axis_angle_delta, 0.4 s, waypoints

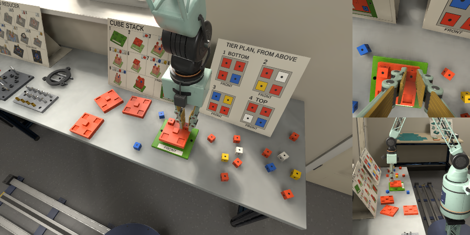R 593 -88 70, 1 0 -100, 0 -100 0, 21. Camera 247 -213 619, 53 26 -81, 38 -92 -4

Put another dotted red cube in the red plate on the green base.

rotation: -0.12 0.99 -0.06 0.3; gripper: 3.2
